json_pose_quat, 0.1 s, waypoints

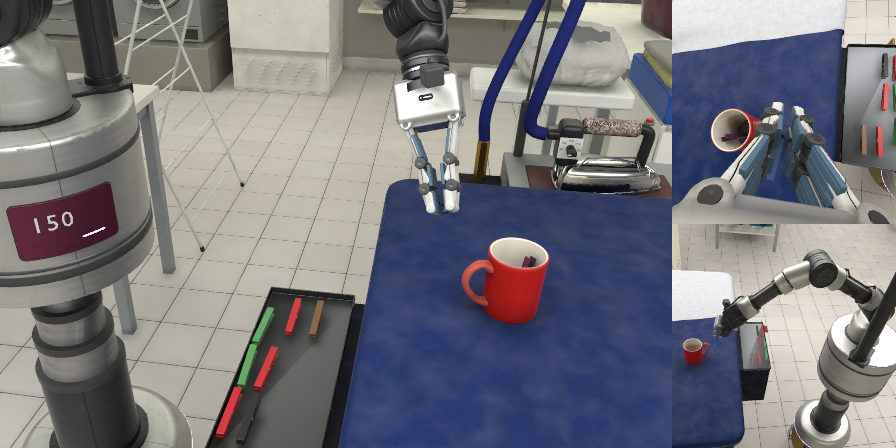R 527 387 1073, 53 -24 -81, -72 -64 -28, 10. Camera 1045 -168 1471, -69 51 -51, 59 81 1
{"arm": {"position": [0.527, 0.387, 1.073], "rotation": [0.013, -0.853, 0.424, -0.304], "gripper": 0.010}}

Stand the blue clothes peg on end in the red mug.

{"arm": {"position": [0.531, 0.426, 1.085], "rotation": [-0.010, -0.900, 0.249, -0.359], "gripper": 0.000}}
